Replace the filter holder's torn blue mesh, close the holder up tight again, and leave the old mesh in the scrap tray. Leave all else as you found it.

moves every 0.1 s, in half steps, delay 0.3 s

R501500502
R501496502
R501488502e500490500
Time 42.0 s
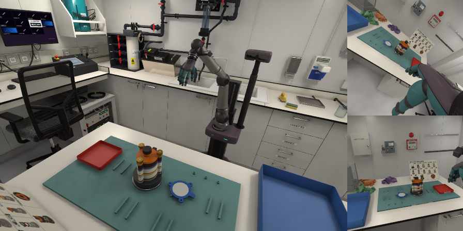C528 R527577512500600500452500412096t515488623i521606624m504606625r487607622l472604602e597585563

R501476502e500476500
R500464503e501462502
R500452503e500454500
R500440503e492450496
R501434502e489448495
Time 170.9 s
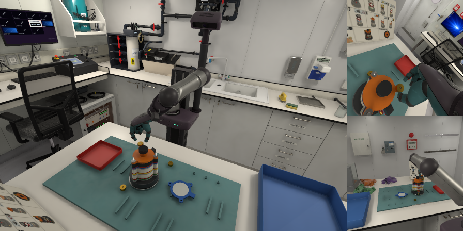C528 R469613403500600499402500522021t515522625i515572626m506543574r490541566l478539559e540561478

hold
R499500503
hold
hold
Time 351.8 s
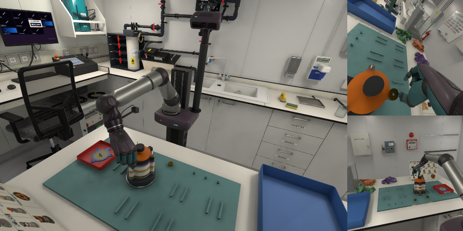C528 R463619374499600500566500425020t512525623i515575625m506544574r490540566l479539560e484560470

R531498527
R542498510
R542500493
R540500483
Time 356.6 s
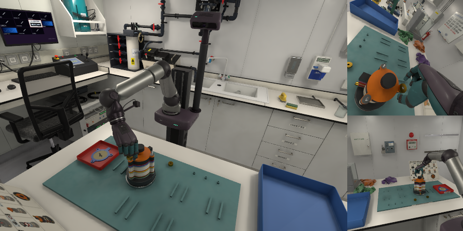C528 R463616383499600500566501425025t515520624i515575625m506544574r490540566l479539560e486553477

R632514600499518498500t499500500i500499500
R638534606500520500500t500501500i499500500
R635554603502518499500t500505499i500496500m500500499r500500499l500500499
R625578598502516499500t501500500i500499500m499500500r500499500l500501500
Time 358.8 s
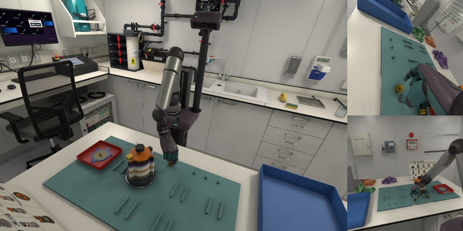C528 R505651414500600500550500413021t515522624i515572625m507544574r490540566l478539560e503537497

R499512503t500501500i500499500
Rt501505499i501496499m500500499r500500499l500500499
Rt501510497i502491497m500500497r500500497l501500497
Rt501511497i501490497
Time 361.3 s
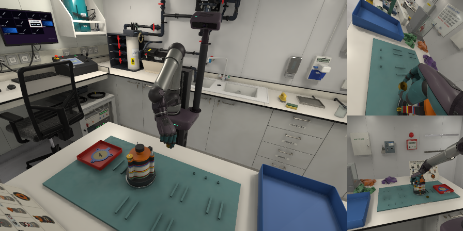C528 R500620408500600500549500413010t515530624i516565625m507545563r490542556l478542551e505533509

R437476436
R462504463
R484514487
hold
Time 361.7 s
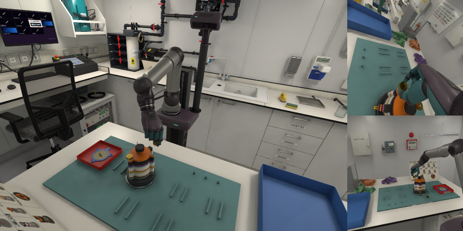C528 R486608393500600501546501411010t515530624i516565625m507545563r490542556l478542551e503538497

hold
R499500503
hold
hold
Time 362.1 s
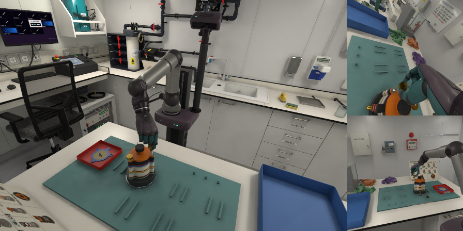C528 R483609389500600500546501411010t515530624i516565625m507545563r490542556l478542551e501540492

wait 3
R501508508
R503518514
R504526516
R501530515
R500528511
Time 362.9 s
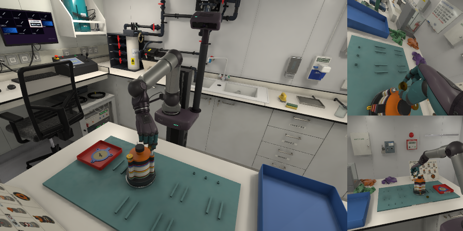C528 R483610389500600500546500411010t515530624i516565625m507545563r490542556l478542551e501540492

R498528507e504502494
R500524504e505504492
R501520502499504498500
R499512503499518498500
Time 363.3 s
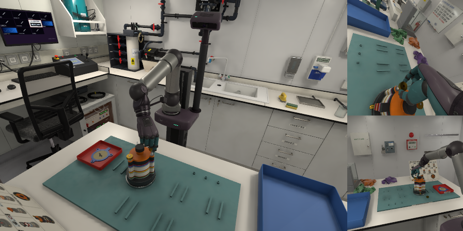C528 R483615391500600500546500411010t515530624i516565625m507545563r490542556l478542551e501540493

R499506503498534501500
R500500504498548501500
R500500504498554501500
R499500503500554500500
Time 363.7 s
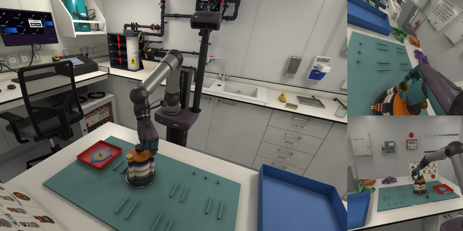C528 R483618391500600500543500410010t515530624i516565624m507545563r490542556l478542551e502540492

R499500503500554500500
R499500503500554500500
R499498503500556500500
R499498503500556500500
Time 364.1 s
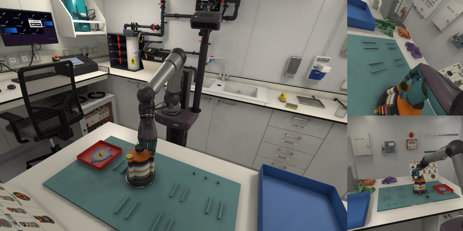C528 R483619392500600500516500401010t514530624i516565625m507545563r490542556l478542551e507538496

R499498503499552503500e570514497
R499498503499538503500
hold
hold
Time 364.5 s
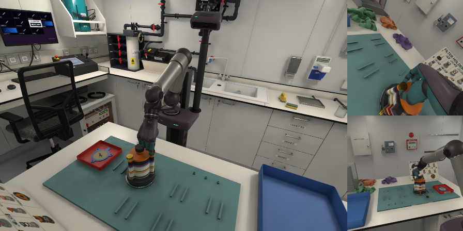C528 R483619391501600500485500401010t515530624i516565625m507545563r490542556l478542551e515539497

hold
hold
hold
Rt501506499i500494499
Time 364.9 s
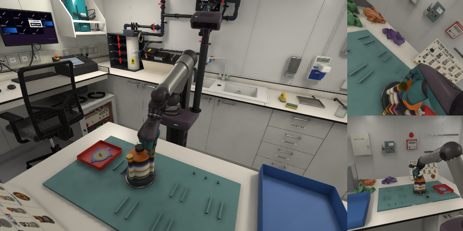C528 R483619391500600500469500405010t515530624i516565625m507545563r490542556l478542551e522540497

Rt500501500i500499500
Rt500498500i500502500
Rt500496500i500504500
Rt500496500i500504500
hold
Rt500496500m500499504r500498503l501498502
Ri500502500m500500506r500498506l501498505
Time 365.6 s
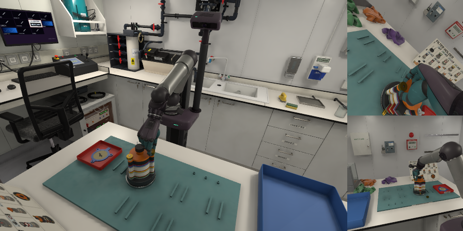C528 R483619391499600500469500405015t514526624i515568625m507545563r490542556l478542551e522540497

Rt501497500m500500506r500500505l500499504
Rm500500506r500500503l500499503
Rm499499505r500500502l500500502
Ri500501500r500500502
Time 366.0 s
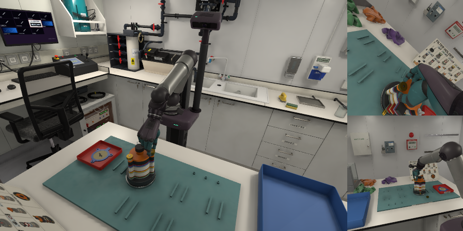C528 R483619391499600500469500405020t514522624i515571625m507544568r490540560l479540554e522540496

Rm500500502r500500502l500500502
Rr500500502
R498500501t500498500i500502500m500500501r500500502l500500502
R499500496501500497500r500500502
R501502485l501500501
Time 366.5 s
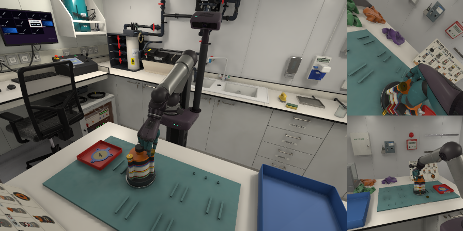C528 R483619391499600500469500405022t515521624i516572625m506543573r490540564l478539558e522540497

R507500472
R509500462
R503498458
R493498458
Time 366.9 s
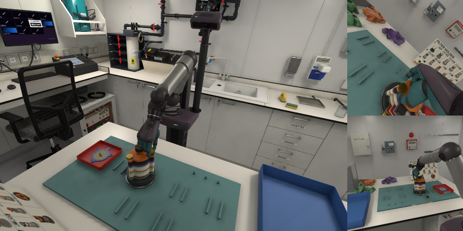C528 R483619390500600500469500405024t515520624i516574625m506543574r490540566l479539559e522541495

R480498463t500507500
R466500472t498510499
R454498485t495511499
R451498506t493508499
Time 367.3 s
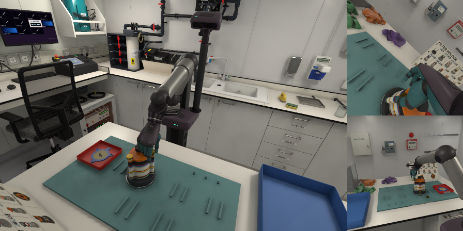C528 R485619383501600501469501405032t518512625i516574625m506543574r490540566l479539559e523544490

R457498527t493503500
R473498542t498498500
R489498551t501496500
R506498549
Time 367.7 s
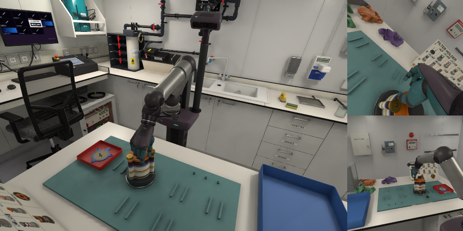C528 R478619381501600501469501405020t514524624i516574625m506543574r490540566l479539559e520546486

R521498544t501497500
R531498531
R539498517
R538500499e526506501
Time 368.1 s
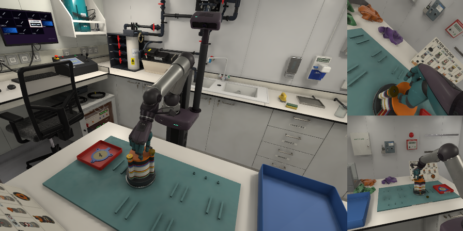C528 R476619388500600500469500405023t515520624i516574625m506543574r490540566l479539559e518542491

R532498477
R520498463
R508498459
R493498460t502504500
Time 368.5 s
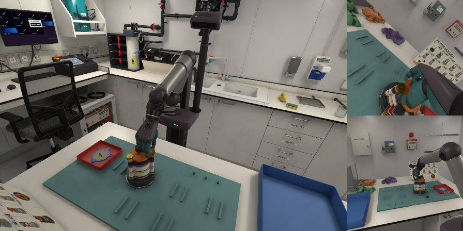C528 R482619390500600500469500405024t514519624i516574625m506543574r490540566l479539559e521541495

R480498463t501509500
R466500472t499511500
R454498485t496512500
R451500506t494508499
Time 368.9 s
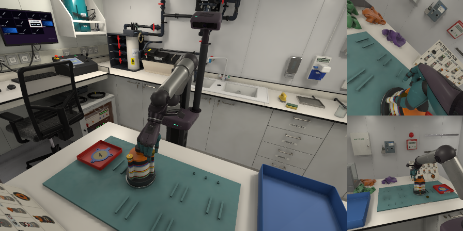C528 R485619383501600501469501405033t518511625i516574625m506543574r490540566l479539559e523544490

R455498528t493504499
R471498543t497498500
R489496549t500495500
R506498549
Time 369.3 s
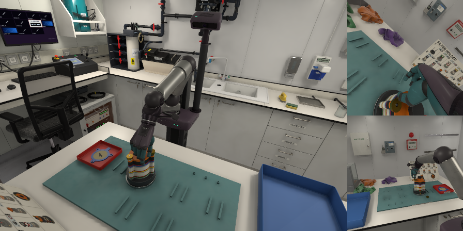C528 R478619381500600501469501405019t515524624i516574625m506543574r490540566l479539559e520546486

R520498542
R533498530t501498500
R541498517
R538500499
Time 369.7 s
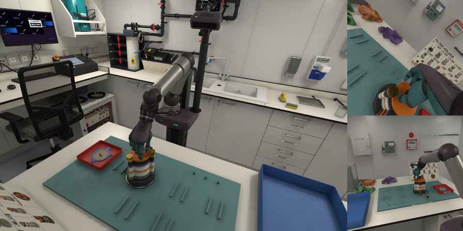C528 R476619388500600500469500405023t514521624i516574625m506543574r490540566l479539559e518542491

R530500478
R518498463
R508500459
R495498459t501504500
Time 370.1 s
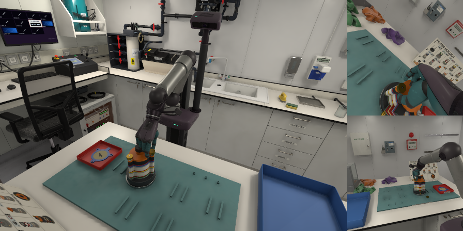C528 R483619390500600500469500405025t515519624i516574625m506543574r490540566l479539559e521541495

R481498462t500509500e499522462
R466498472t498511500e490518467
R453498483t496512499e485512476
R449498506t493508499
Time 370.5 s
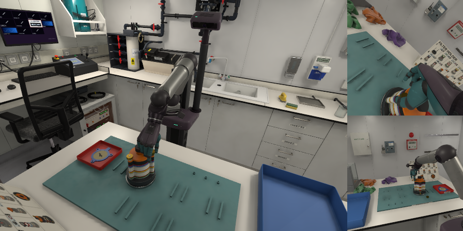C528 R485619383501600501469501405033t518511625i516574625m506543574r490540566l479539559e522544490

R455498528t493504499
R473498542t497499500
R490498548t500496500
R508498548t501495501
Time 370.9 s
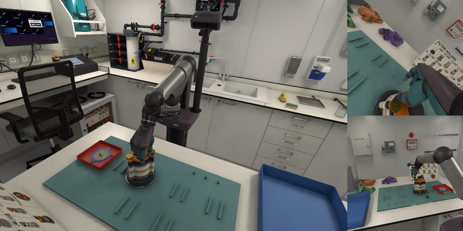C528 R478619381500600501469501405020t515524624i516574625m506543574r490540566l479539559e520546485

R521498544t502496500
R531498531t501498500
R539498517
R536498499
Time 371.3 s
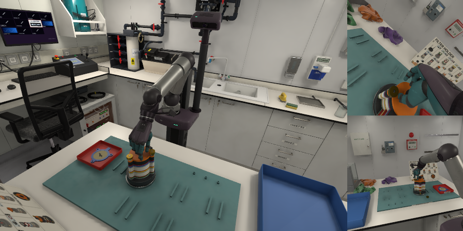C528 R477619388501600500469500405023t514521624i516574625m506543574r490540566l479539559e518542491

R532498477
R520500463
R507500457
R495498459
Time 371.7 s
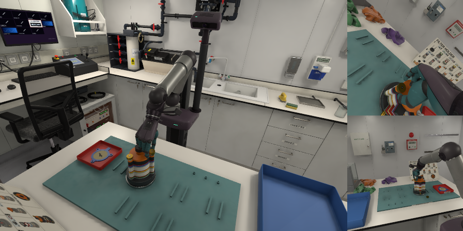C528 R483619390500600500469500405024t515519624i516574625m506543574r490540566l479539559e521541495

R480498463t501509500
R466498472t499511500
R454498485t497512499
R451498506t494508499
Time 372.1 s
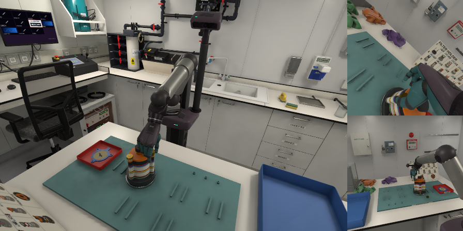C528 R485619383501600501469501405032t517511625i516574625m506543574r490540566l479539559e522544490

R455498528t493504499
R471498543t497499500
R489498549t500496500
R505498547t501495501e509482535
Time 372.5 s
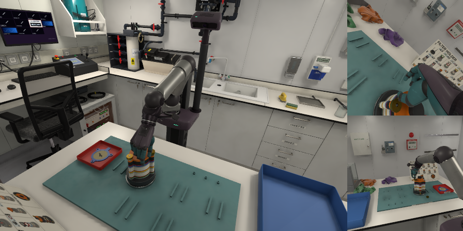C528 R478619381500600501469501405020t516524624i516574625m506543574r490540566l479539559e519546486

R521498544
R531498531
R539498517
R534498506
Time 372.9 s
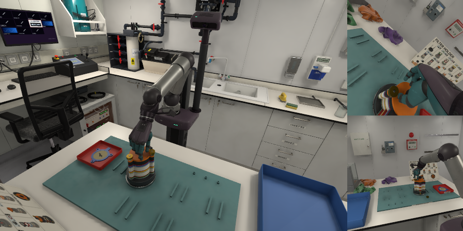C528 R476619388500600500469500405023t514521624i516574625m506543574r490540566l479539559e518542491

hold
hold
R501498504
hold
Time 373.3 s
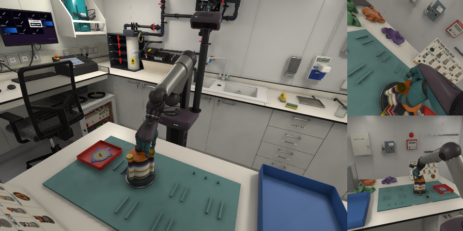C528 R482619390500600500469500405024t514519625i516574625m506543574r490540566l479539559e521541495

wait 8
R503498486
R508498469498500501500
R507500457
R501500457
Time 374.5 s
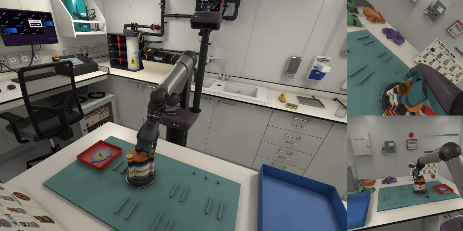C528 R483619390500600500469500405024t514519625i516574625m506543574r490540566l479539559e522541495

R487500460t502507499
R475500467t500511499
R458498479t498513498
R450498493t495511498
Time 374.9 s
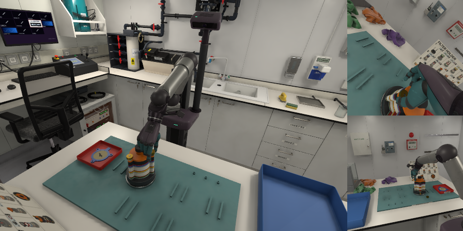C528 R484619385500600500469500405033t515510625i516574625m506543574r490540566l479539559e522543491

R451498516t492507499
R464498535
R482496548t499496501
R498498550t501495501
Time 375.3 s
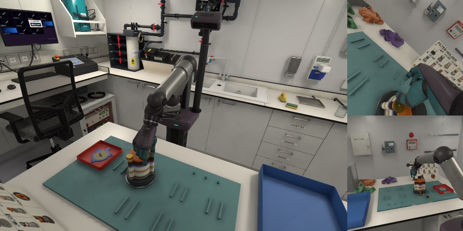C528 R480619380500600500469500405020t518524623i516574625m506543574r490540566l479539559e520546486

R515498546t501495501
R527498537
R537498525
R540498510
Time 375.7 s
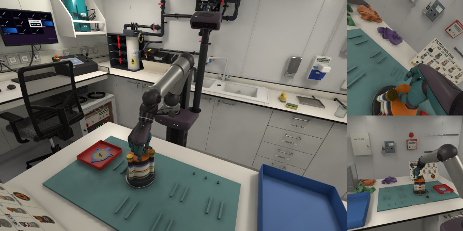C528 R476619386500600500469500405022t514522624i516574625m506543574r490540566l479539559e518543490

R534498489
R525498469e522520473
R512498459
R503500456t501502500
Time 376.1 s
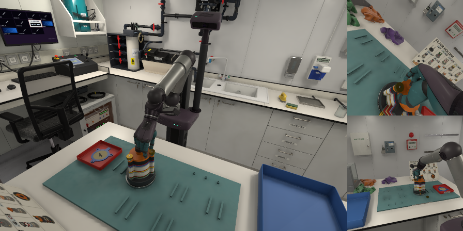C528 R481619390500600499469500405024t514520624i516574625m506543574r490540566l479539559e520540495

R489500459t502507499
R475500467t501512499
R460498479t499514499
R450498493t495512499
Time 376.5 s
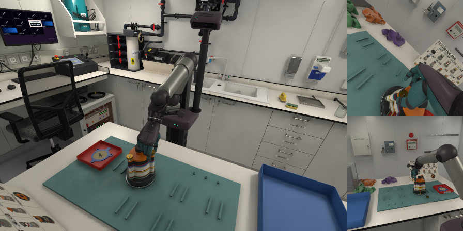C528 R484619385500600500469500405034t514510625i516574625m506543574r490540566l479539559e523543491

R450498515t493508499
R462498536t494502499
R482496548t499496500
R498498550t500494501
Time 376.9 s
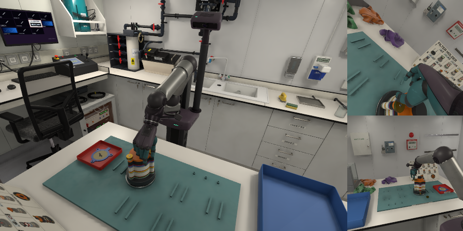C528 R480619380500600500469500405020t519523624i516574625m506543574r490540566l479539559e520546486

R513498546t501495501
R525498538
R535498525t501499500
R540498509
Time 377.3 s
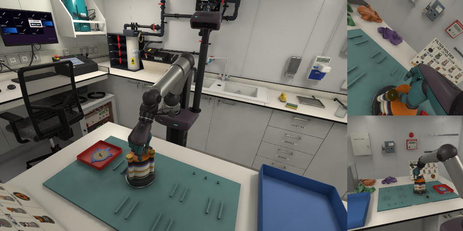C528 R476619386500600500469500405022t514522624i516574625m506543574r490540566l479539559e518543490

R536500487
R527500469
R513500461
R503498458
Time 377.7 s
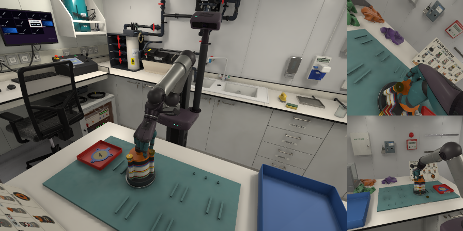C528 R481619390500600499469500405024t515520624i516574625m506543574r490540566l479539559e520540495

R487498460500500500500t501507500
R474498465t500510500
R459500477t498513499
R450498493t495511499
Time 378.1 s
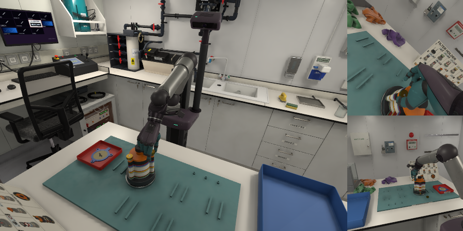C528 R485619385500600500469500405033t515511625i516574625m506543574r490540566l479539559e522543491

R451498516t492508499e482498498
R464498535t496501500e489486517
R482498548t499497500
R498498550t501495500
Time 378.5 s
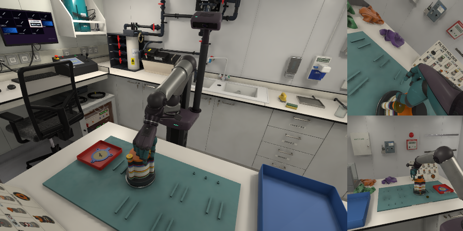C528 R480620380500600500469500405021t517522624i516574625m506543574r490540566l479539559e519546486

R513498546
R525498538
R537498525
R540498509
